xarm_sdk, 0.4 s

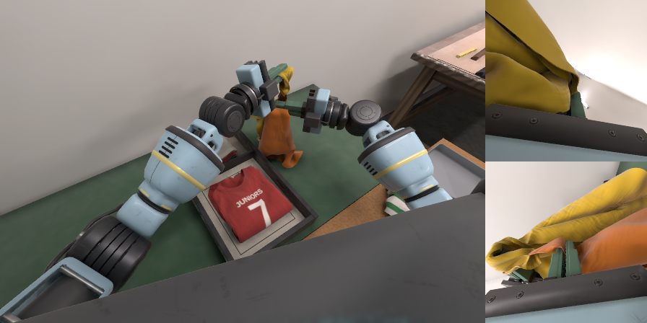R 581 -244 1010, 58 81 -10, -4 -9 -99, 3. L 592 -242 1109, 56 -83 4, 28 24 93, 3. Base. Head -15 52. Camera 130 -20 1398, 59 -16 -79, -26 -97 0
right.set_servo_cartesian([580.8, -244.5, 1009.5, -95.7, -1.0, -35.7])
right.set_gripper_position(24)
left.set_servo_cartesian([592.1, -241.9, 1109.2, 87.3, 21.5, 33.0])
left.set_gripper_position(26)
base.move(0.0, 0.0, 0.0)
head.move(-15.0, 52.1)

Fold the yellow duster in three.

right.set_servo_cartesian([580.3, -243.6, 996.9, -96.4, -0.7, -35.7])
right.set_gripper_position(6)
left.set_servo_cartesian([591.5, -242.1, 1111.4, 86.9, 21.8, 32.7])
left.set_gripper_position(16)
